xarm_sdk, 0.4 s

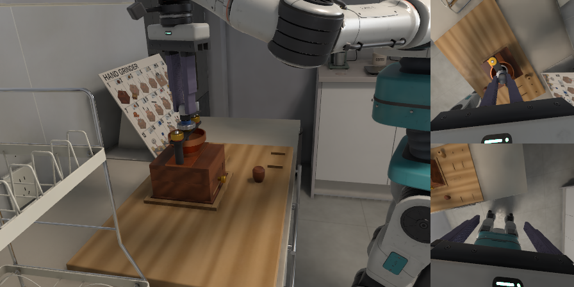R 305 6 347, 0 0 -100, 0 -100 0, 128. L 428 482 220, 0 -1 -100, 100 -7 0, 24. Base. Camera -36 998 415, 56 -74 -38, -81 -58 -5
right.set_servo_cartesian([304.9, 6.3, 347.0, -180.0, 0.0, 0.0])
right.set_gripper_position(850)
left.set_servo_cartesian([428.0, 482.3, 219.9, 179.9, 0.3, 85.7])
left.set_gripper_position(160)
base.move(0.0, 0.0, 0.0)

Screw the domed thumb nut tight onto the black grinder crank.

right.set_servo_cartesian([304.8, 6.6, 347.1, -180.0, 0.0, 0.0])
left.set_servo_cartesian([427.9, 483.3, 217.8, 179.5, 0.0, 35.6])
left.set_gripper_position(260)
base.move(-0.1, 0.1, 0.0)
